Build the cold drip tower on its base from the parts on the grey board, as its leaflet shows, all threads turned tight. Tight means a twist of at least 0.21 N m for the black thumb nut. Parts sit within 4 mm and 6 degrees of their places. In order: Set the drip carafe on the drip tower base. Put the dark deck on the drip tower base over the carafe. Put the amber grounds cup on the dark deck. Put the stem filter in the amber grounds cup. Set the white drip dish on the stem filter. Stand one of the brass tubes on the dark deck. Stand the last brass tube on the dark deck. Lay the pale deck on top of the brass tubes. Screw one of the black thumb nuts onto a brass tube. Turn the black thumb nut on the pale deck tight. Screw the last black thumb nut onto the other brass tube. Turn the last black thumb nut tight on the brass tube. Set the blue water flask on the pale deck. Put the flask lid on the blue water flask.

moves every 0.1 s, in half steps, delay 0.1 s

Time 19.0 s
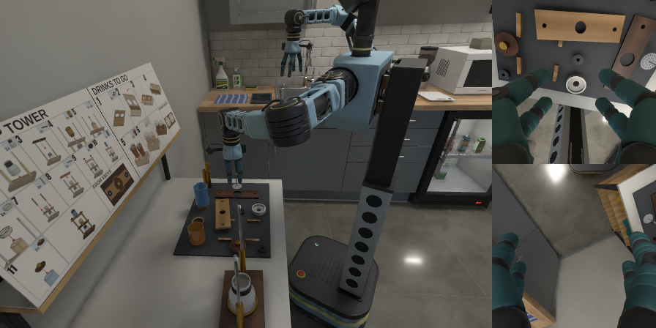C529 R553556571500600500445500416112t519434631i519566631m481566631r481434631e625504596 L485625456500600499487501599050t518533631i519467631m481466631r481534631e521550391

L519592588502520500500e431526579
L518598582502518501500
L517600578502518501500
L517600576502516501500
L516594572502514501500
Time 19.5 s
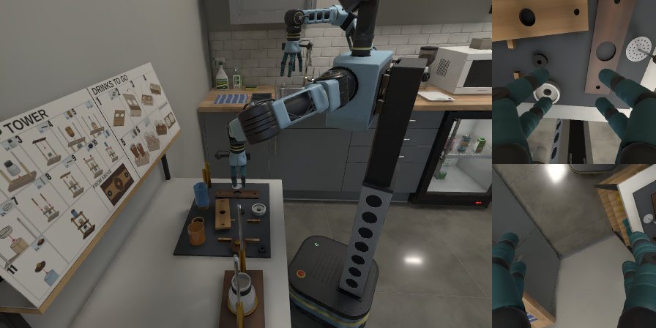C529 R553556571500600500445500416112t519434631i519566631m481566631r481434631e625503597 L488644475501600499502501600050t518533631i519467631m481466631r481534631e505557409

L513580561
L509560545
L506536525
hold
hold
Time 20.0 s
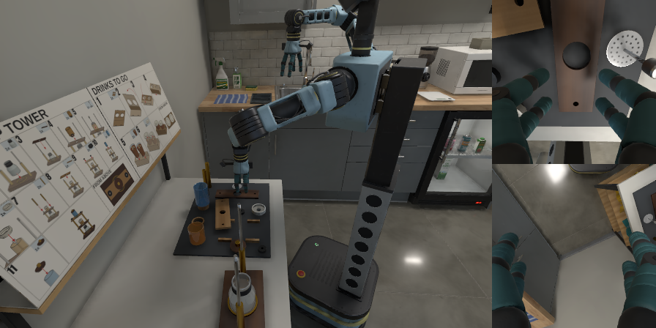C529 R553556571500600500445500416112t519434631i519566631m481566631r481434631e625503597 L491660487501600499508501600050t518533631i519467631m481466631r481534631e500565423

hold
hold
hold
L500500500t500497500i500504500m500505500r500496500
L500504500t500491498i500513498m500513497r500487498
L500508500t500496499i500506499m500506499r500494499
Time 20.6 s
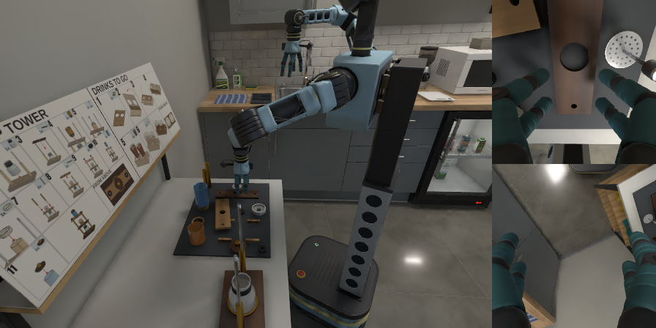C529 R553556571500600500445500416112t519434631i519566631m481566631r481434631e625503597 L490661488500600500508500600050t518533631i519467631m481467631r481533631e500565423

L502512500t500501500i500499500m500498500r500501500
L502512500i500494501
L502512500r500505501
L502512500
L502512500
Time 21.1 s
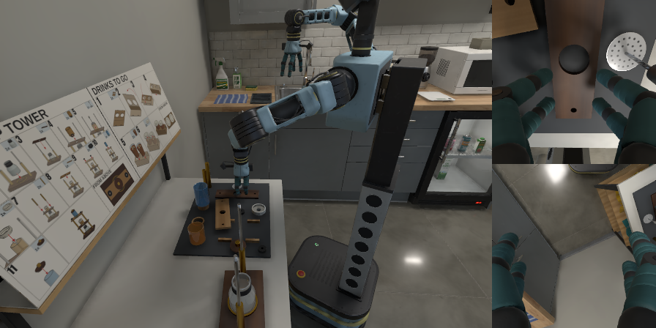C529 R553556571500600500445500416112t519434631i519566631m481566631r481434631e625503597 L490663488500600500508500600045t518531631i519470631m481469631r481530631e500567424

L500512500
L500512500
L502512500
L502512500
L502512500
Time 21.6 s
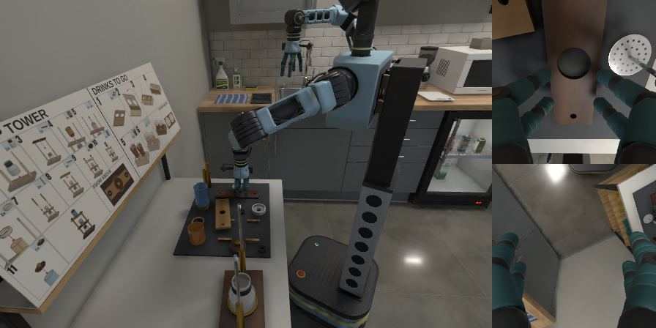C529 R553556571500600500445500416112t519434631i519566631m481566631r481434631e625503597 L490666488500600500508500600046t518531631i519469631m481469631r481531631e500568425

L502512500
L502510500
hold
L502498500
hold
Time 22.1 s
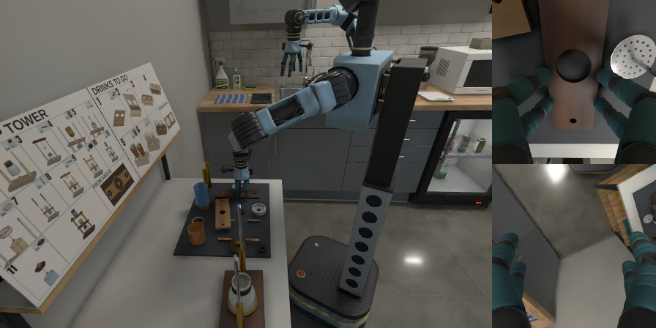C529 R553556571500600500445500416112t519434631i519566631m481566631r481434631e625503597 L490668488500600500508500600047t518531631i519468631m481468631r481531631e500569426

hold
hold
hold
hold
L501502498t500495500i500505500m500505500r500495500
L501504498
